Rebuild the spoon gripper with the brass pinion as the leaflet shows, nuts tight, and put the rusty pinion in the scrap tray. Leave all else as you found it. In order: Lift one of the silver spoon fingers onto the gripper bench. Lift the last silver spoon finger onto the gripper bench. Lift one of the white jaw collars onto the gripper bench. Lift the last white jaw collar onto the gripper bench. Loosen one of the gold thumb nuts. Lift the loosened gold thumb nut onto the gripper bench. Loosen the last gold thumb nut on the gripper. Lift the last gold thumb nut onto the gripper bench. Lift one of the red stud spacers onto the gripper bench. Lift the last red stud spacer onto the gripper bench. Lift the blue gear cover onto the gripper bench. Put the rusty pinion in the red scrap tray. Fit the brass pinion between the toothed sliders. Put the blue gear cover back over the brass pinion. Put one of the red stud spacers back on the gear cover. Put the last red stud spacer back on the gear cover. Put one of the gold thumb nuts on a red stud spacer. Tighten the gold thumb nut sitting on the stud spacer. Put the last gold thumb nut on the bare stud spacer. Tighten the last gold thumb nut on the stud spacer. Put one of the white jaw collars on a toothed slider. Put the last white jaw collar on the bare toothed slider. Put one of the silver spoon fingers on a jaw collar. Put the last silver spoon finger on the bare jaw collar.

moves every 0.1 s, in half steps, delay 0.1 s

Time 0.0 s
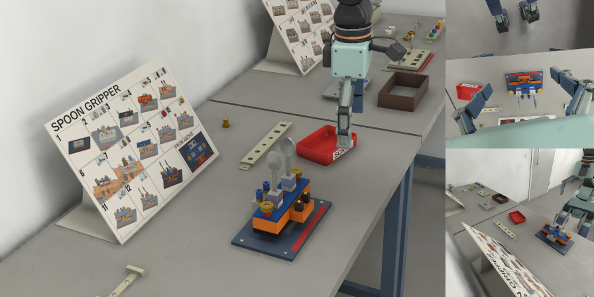C529 R554641517500600500468500405138e629550479

hold
B502498500
B509493500
B518485500
B526478500
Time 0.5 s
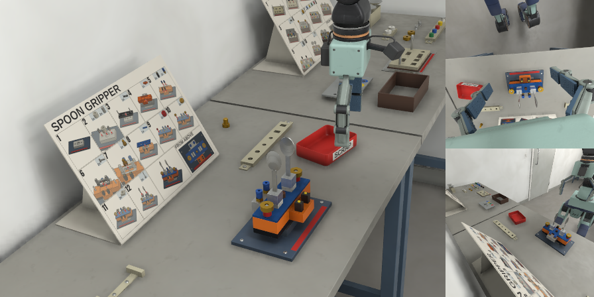C529 R552641520500600500468500405138e629550480

B532473500
B537470501
B540468501
B540467500
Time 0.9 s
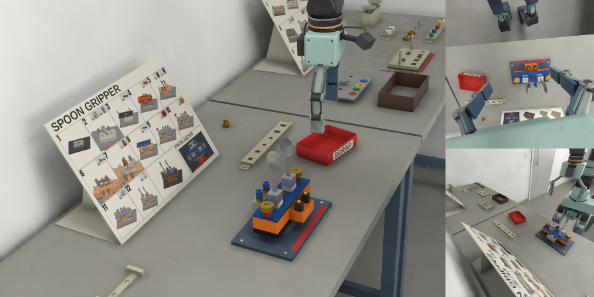C529 R540641538500600500468500405138e616550500

B538468500
B535471500
B530475500
B523481500
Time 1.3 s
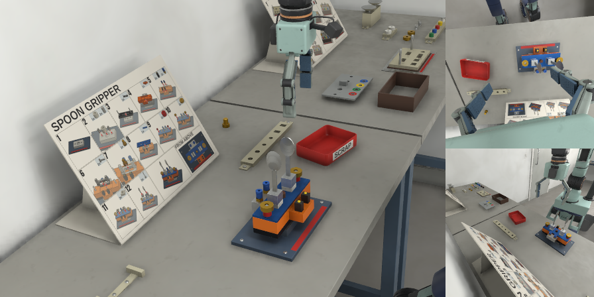C529 R530642555500600500468500405138e606550517

B514488501
hold
hold
hold
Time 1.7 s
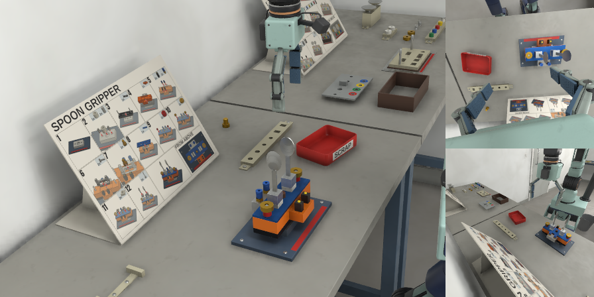C529 R528641559500600500468500405138e603550521

hold
hold
hold
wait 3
R495494484500516503460
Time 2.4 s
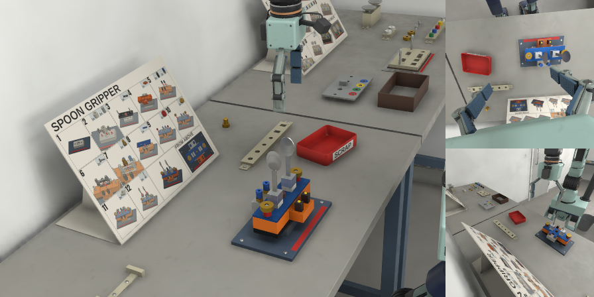C529 R528641559500600500468500405138e604550520

R489490465502532506460
R482490440505548509460
R474494421508562509460
R468500407509572511460
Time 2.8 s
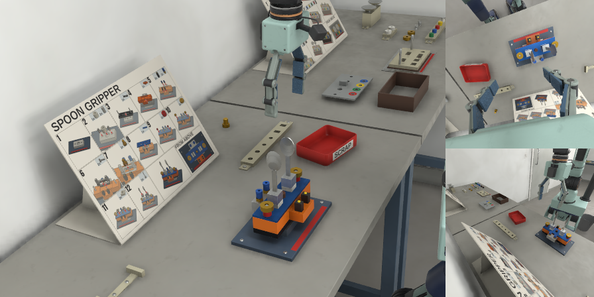C529 R524640547495600504438500421099e608549517

R468510404512578511460
R474528418513582510467
R479548430514586507500
R483570447515588506500
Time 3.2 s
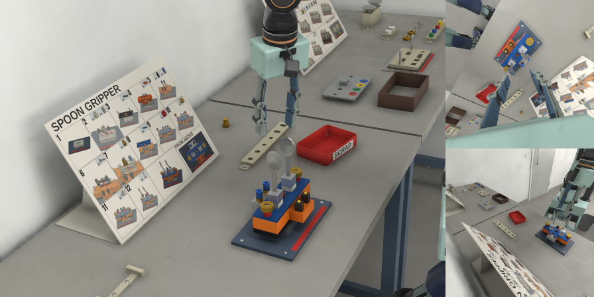C529 R518645529495598518404501470052e604549515

R488584460517588502500
R493592475516584500500
R496588485514574499500
R502574493512558498500
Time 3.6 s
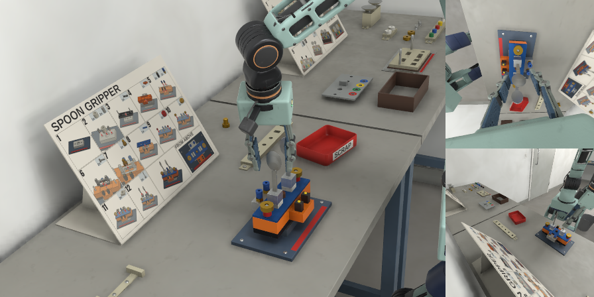C529 R516664523511595529405501531052e584555514

R500554497507540499500
R502528499503522500500
hold
hold
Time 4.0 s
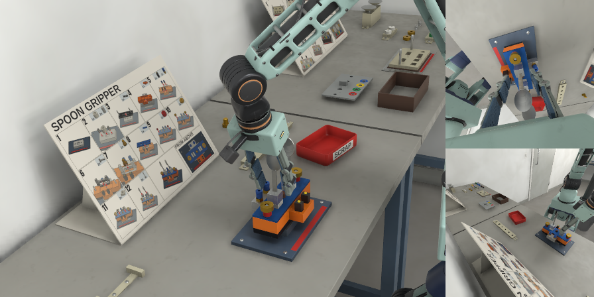C529 R516672522517594530413500549052e577558513

hold
hold
hold
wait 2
R498512501500500500490
